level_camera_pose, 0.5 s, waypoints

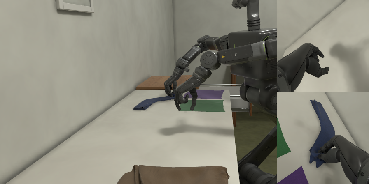R 198 425 1792, 6 100 2, -96 6 -28, 0, tips 15 39 126, 23 51 126, 7 51 125, -10 41 58, -21 40 52. L 179 323 1114, 0 100 -1, 99 0 -16, 22, tips 16 -21 124, 15 -73 125, 6 -43 74, -10 -40 66, -21 -39 59. Base. Camera 1227, -1 21 98, 100 7 0
R549606698506600502404506472000t500500500i500500500m500500500r500500500l500500500 L545581529500600499599500484022t500500500i500500500m500500500r500500500l500500500 B500500500

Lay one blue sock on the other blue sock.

R546601697526596507407527473000t505539479i495481491m497482489r499502498l500502498 Lr500499500l501500500
